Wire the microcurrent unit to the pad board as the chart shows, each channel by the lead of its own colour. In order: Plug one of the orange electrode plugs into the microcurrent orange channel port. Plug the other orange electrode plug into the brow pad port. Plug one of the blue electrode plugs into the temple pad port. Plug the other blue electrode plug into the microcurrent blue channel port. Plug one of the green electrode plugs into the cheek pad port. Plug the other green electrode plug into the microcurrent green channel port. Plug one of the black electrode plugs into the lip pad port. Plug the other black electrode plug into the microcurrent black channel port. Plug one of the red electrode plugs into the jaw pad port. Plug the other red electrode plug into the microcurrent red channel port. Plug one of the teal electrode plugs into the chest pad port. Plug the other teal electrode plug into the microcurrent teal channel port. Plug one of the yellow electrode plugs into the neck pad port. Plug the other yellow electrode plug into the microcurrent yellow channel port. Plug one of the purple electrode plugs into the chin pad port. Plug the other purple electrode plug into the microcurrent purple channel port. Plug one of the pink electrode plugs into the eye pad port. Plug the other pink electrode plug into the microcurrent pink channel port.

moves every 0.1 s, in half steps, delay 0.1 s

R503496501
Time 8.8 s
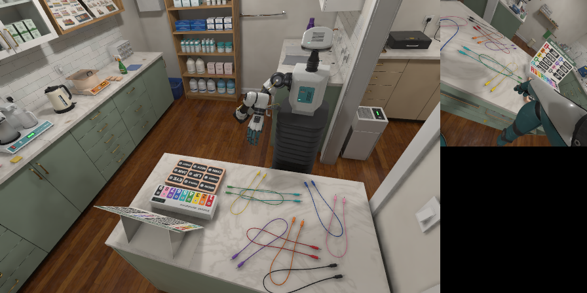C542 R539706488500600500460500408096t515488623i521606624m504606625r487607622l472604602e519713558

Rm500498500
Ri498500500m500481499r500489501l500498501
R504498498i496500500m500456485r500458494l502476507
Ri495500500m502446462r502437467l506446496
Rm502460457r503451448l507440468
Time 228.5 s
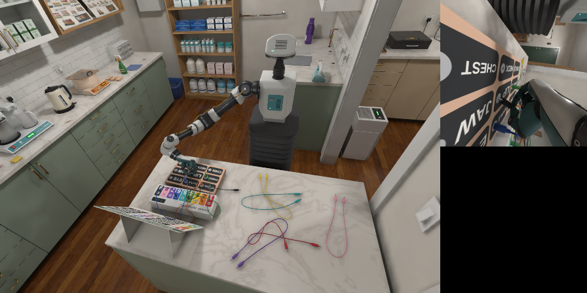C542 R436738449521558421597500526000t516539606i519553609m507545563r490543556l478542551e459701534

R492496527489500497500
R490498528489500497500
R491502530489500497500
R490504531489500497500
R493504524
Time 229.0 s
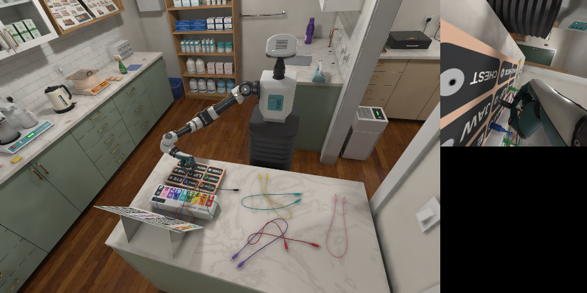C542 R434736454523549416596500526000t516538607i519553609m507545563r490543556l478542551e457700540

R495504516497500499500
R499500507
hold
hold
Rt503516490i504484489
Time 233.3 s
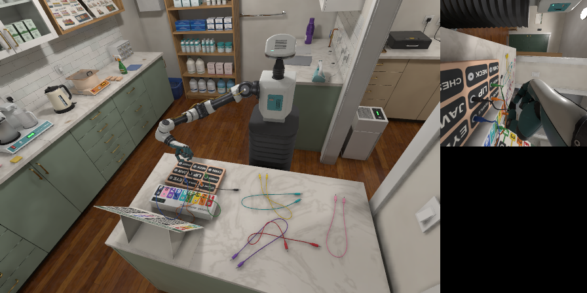C542 R430718457517561422599488512005t518533606i518562608m507543574r490541566l479539560e452691547

B500500510
B500500527
B500499545
B500499557
B500499563
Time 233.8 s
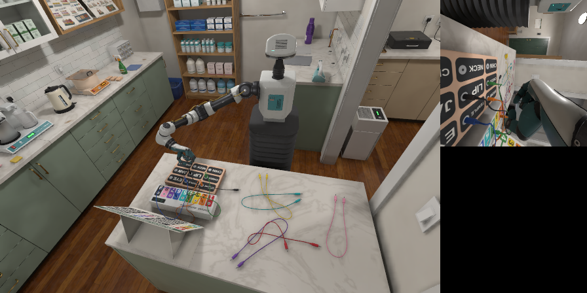C542 R440718442525561425597488523005t518533606i518562608m507543574r490541566l479539560e452691533

B499499562
B499499554
B500499539
B500499520
hold
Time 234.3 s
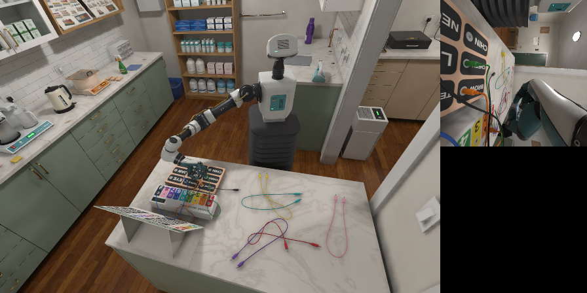C542 R458718422537561430592488538005t518533606i518562608m507543574r490541566l479539560e454691514

hold
hold
hold
hold
R505496497506504503500
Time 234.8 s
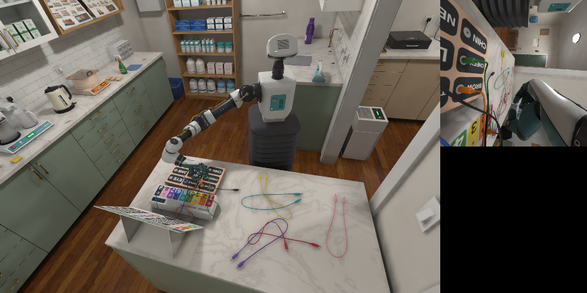C542 R458718422537561430592488538005t518533606i518562608m507543574r490541566l479539560e454691514

R505496493513508507500
R508492486521514509500
R508492482526518511500
R511490478531524510500
R510492481532526512500
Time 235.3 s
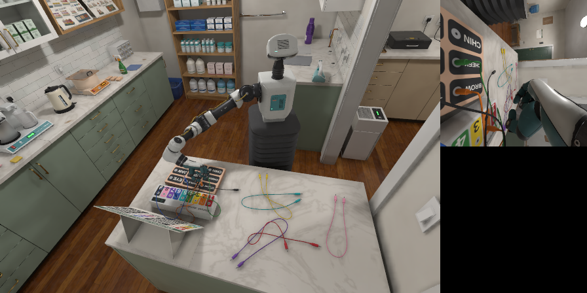C542 R458718419525574438596489525005t518533606i518562608m507543574r490541566l479539560e456692511

R510490481529528511500
R511492483526530511500
R514490483524532510500
R515492485523534508500
R516490484522534506500
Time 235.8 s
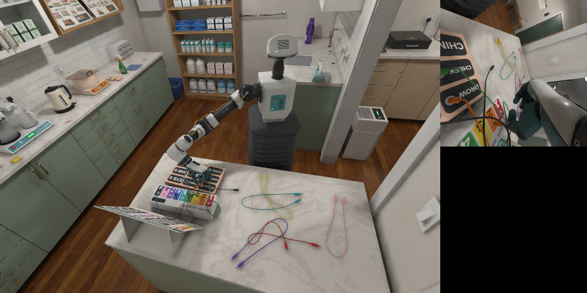C542 R460718414502589454600495495005t518533606i518562608m507543574r490541566l479539560e459695507

R516492484521534505500
R517492486518536504500
R520492487518538504500
R522494490517538502500
R524492489514538501500
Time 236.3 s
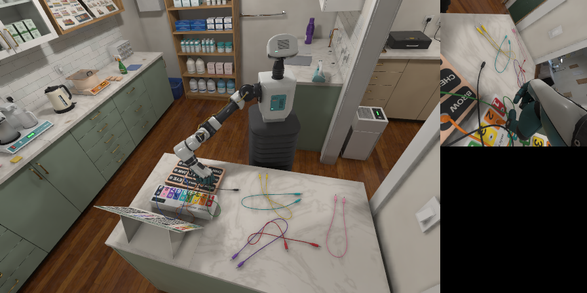C542 R463717411488595470594501465005t518533606i518562608m507543574r490541566l479539560e464700502

R525494491513538499500
R526494493512540498500
R527496494510538497500
R528496493509540495500
R529498495509540495500
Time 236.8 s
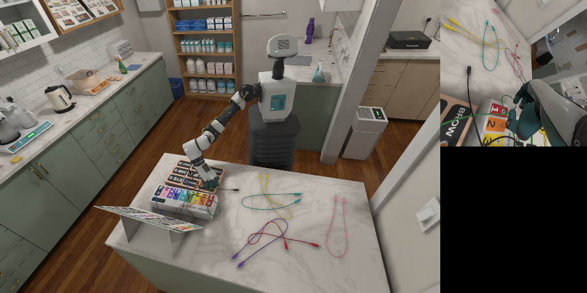C542 R469717410484597484578503437005t518533606i518562608m507543574r490541566l479539560e469705499

R529498495508540493500
R532498496508540493500
R530498497505538493500
R533500498504538491500
R532502500503540489500
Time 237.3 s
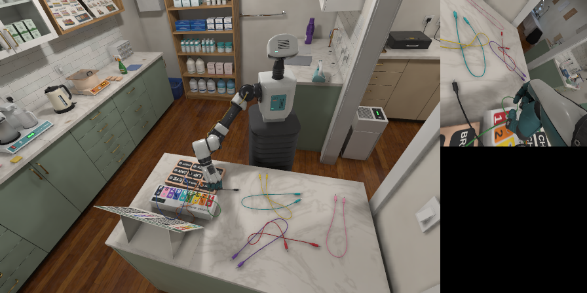C542 R475717409486599493556503417005t518533606i518562608m507543574r490541566l479539560e476711497

R533500502503540489500
R533502502505540488500
R533502502502538487500
R531502503502536487500
R525502504500530488500
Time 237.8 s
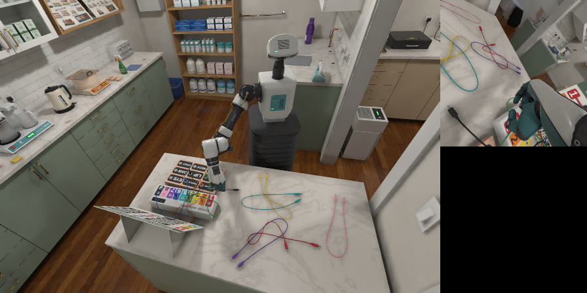C542 R483719409495600499527500404005t518533606i518562608m507543574r490541566l479539560e483717496

R521502505501524490500
R514500504500516496500
R509498504501508497500
R505496502
hold
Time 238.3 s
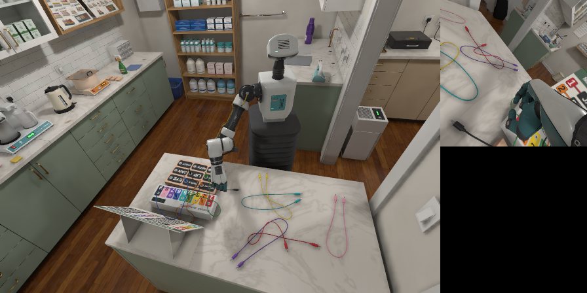C542 R486719410500600500515500401005t518533606i518562608m507543574r490541566l479539560e486719497

R503496501
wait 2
R507512512499502503500
R511530524
R520556539499502503500
R524570548499500503500
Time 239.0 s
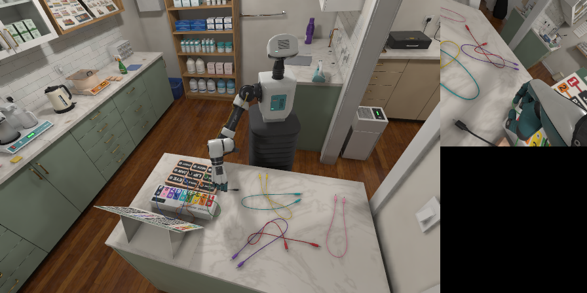C542 R487723412499600500514500401005t518533606i518562608m507543574r490541566l479539560e487722502

R530580554499498503500
R532578553500496500500
R528566546
R519548535501500497500
R512528521
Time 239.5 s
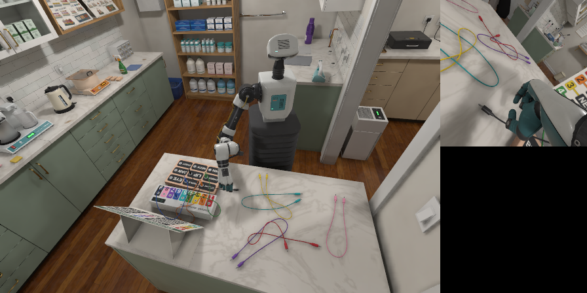C542 R493741424498600499516500401005t518533606i518562608m507543574r490541566l479539560e489730519

R507516512501502497500
hold
R502500504
hold
hold
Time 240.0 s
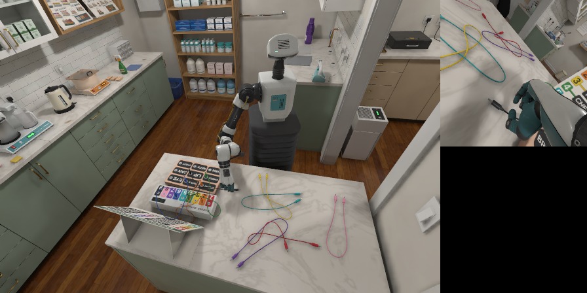C542 R494744426500600500515500401005t518533606i518562608m507543574r490541566l479539560e488731522

hold
hold
hold
R504498498
R503498496
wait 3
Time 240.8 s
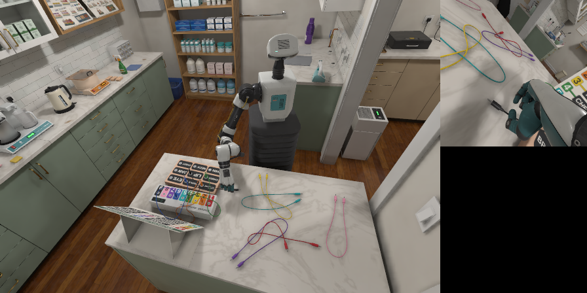C542 R494744426500600500515500401005t518533606i518562608m507543574r490541566l479539560e489731521

R510508506500508512500
R516518509498518522500
R524528510497522524500
R520532507498518522500
R510530506501510513500
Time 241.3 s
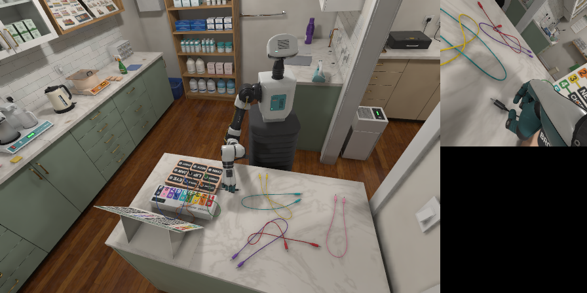C542 R496748427488599499505500400005t518533606i518562608m507543574r490541566l479539560e507738521

R505526504
R499514503
hold
hold
hold
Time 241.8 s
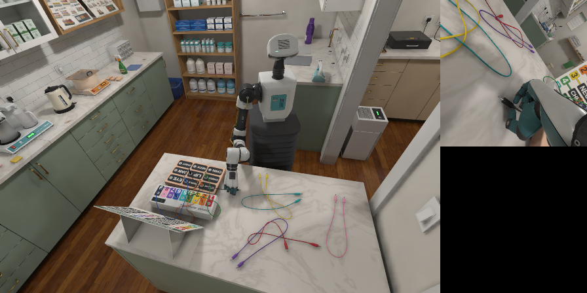C542 R496753427484599500502500400005t518533606i518562608m507543574r490541566l479539560e511739522

Rt500504500i501495500
hold
Ri501495500
Rt500502500i500495500
Ri500495500
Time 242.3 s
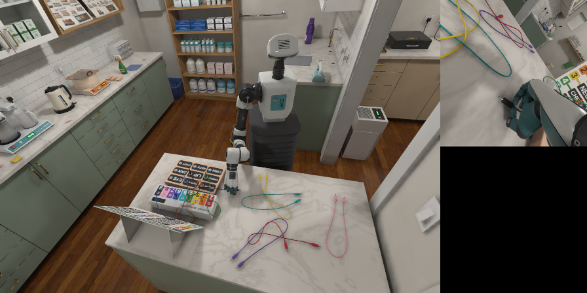C542 R496753427484599500502500400000t518536606i519556608m507543574r490541566l479539560e511739522

Rt500497500i500499500
Rt500501498i501497498r500500499l500500499
Rt501507495i502494495m500500497r500500497l500500497
Rt501510495i502491494l501500497
Rm500500497r500500497
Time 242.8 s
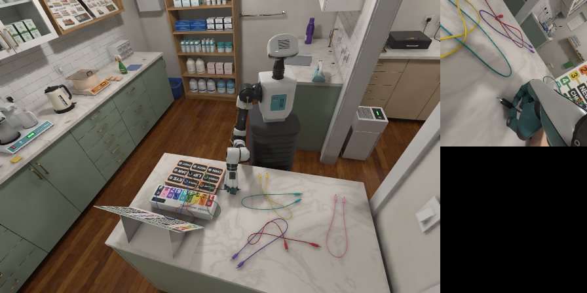C542 R496753427484599500502500400000t518537605i521553606m507543571r490540564l479539557e511739522

Ri500492497m500500497r500500497l501501497
Rt500504499i498496499m500500497
Rm500500497r500500497l500500498
Rt501505498i500495497m500500497r500501497l500500498
Rm500500497l500500498
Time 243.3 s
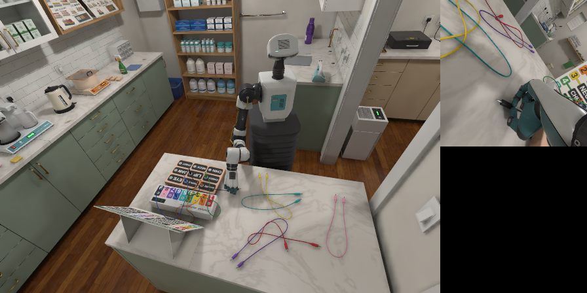C542 R496753427484599500502500400000t517537606i519553608m507544567r490540560l479539554e511739522

R503484501m500500497r500501497l500501498
R503464501
R495434496497500504500m500501498r500501498l500501499
R484410488495500507500
R472394479492502511500
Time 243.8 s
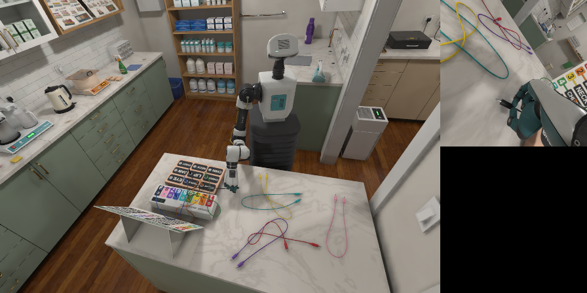C542 R495745427483599499502499400000t517537606i519553608m507544563r490542556l478541551e509738518

R462390473489502513500
R456390470487502514500
R455390472485502515500
R457388476485504515500
R460388481485506515500
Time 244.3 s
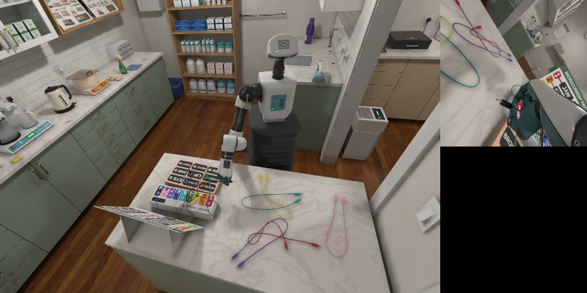C542 R484717419472595489500488401000t517537606i519553608m507545563r490542556l478541551e499730504

R460386486485506515500
R462386489484506513500
R463384491482508512500
R465384494481508511500
R465384499481510511500
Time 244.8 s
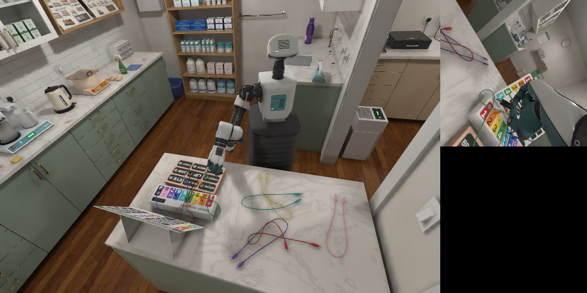C542 R475693416462590479497476403000t517537606i519553608m507545563r490542556l478541551e491719492

R467382502480510509500
R467380507480510509500
R468382508479510507500
R467384511479510507500
R468382513478512505500
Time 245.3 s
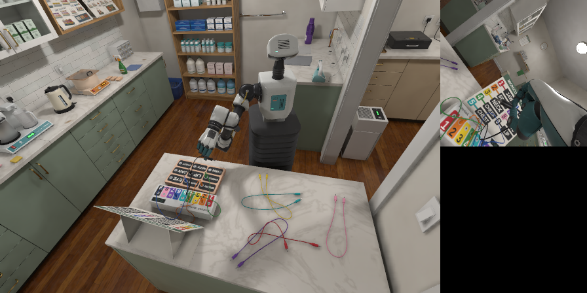C542 R465663416454582467491459409000t517537606i519553608m507545563r490542556l478541551e485705483

R467382514477512504500
R467382514476512502500
R457386510478514501500
R448392506479516500500
R433422491488520502500t501506497i501494497r499501499l500501500
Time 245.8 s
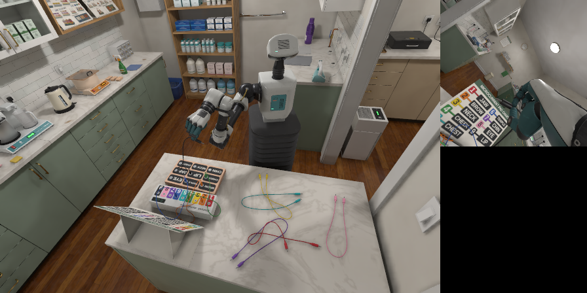C542 R456639418450576459483444419000t517537606i519553608m507545563r490542556l478541551e482689474

R418466476502524504500t501508497i501493496
R427498472509522504500t501509496i501492495
R458506482t501510495i501490494
Rt501511494i502489493
R504498503t501510495i501490494
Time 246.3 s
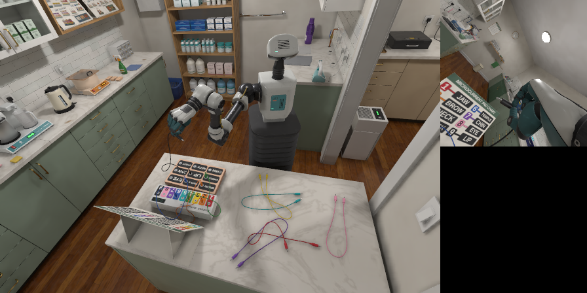C542 R441633413443575467472445421000t517537606i521553608m507545563r489543556l478542551e482684472

R505496504t501506497i499494496l500500499
Ri499494497m500501500
hold
Rl501500500
R500500500502500499500
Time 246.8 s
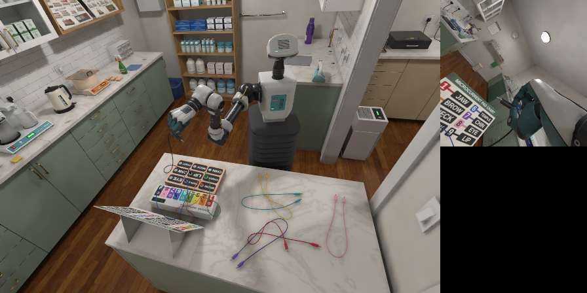C542 R441633414443575467472444422000t517537606i519553608m507545563r489543555l478542550e482684472

R477524492512506500500
R449554482523512504500
R430582477531516506500
R428592481533516507500t501508496i502493495
R432596489534516508500t501509496i502492495
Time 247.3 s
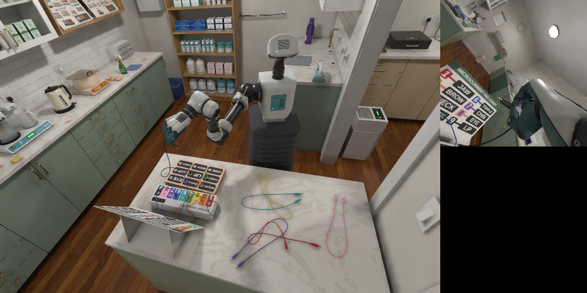C542 R431645410440578483467456416000t517537606i519553608m507545563r489543555l478542550e481687474

R437594498534516508500t501510495i501490494
R438596504534514508500t501511494i500489493
R438596507532512508500t501510494i498491494
R438598511530512509500t502507497i499494496
R438600516529512507500t502506497
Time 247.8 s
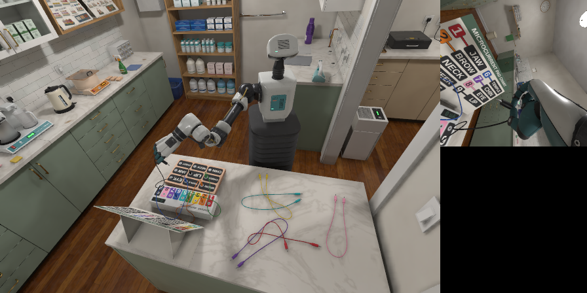C542 R415669411434575511459478411000t517538606i521552608m507545563r489543555l478542550e479692478

R441598521529510507500
R442596523526510506500
R443598525522508506500
R442598527520508507500
R446600530517506506500
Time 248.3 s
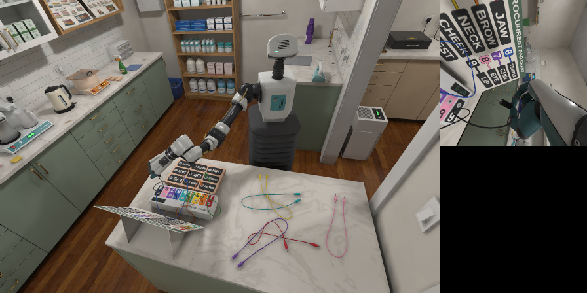C542 R400693416433566532452495412000t517537606i521552608m507545563r489543555l478542550e477697484

R447600529515506506500
R451602527509504504500
R454602525
R466588521t501508496i500493495
R476566515497500499500t501509495i500491494
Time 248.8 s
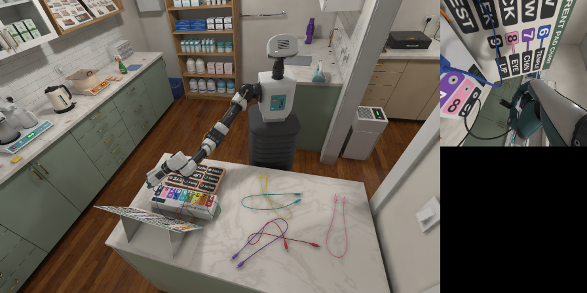C542 R387718422432561541449501414000t517537606i521552608m507545563r489543555l478542550e475701488

R489540509t502510495i501490494
R495522507t501507497i500493496
R500506504498500501500t501506497i500494496
hold
hold
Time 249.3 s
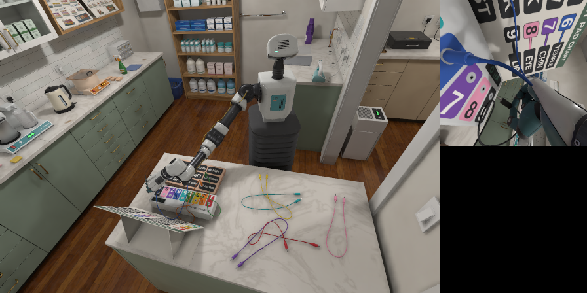C542 R384726423432561540449500414000t517537606i519552609m507545563r489543555l478542550e475702489

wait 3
R503494505
hold
hold
R504494503
hold
hold
R506496503
R512498505
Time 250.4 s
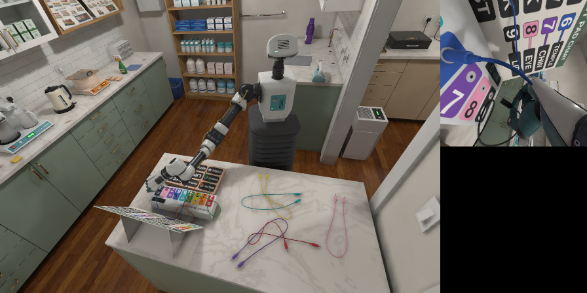C542 R384726424432561540449500414000t517537606i519553608m507545563r489543555l478542550e475702489

R513500507
R510500506
R503502505
R497506504
R495508503
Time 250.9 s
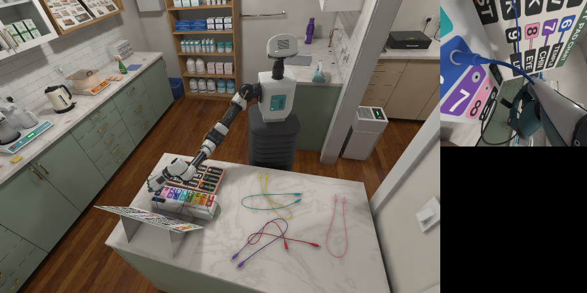C542 R385727424432561540449500414000t517537606i519553608m507545563r489543555l478542550e475704491

R495508503
R497504504
R499502503
hold
R504498503
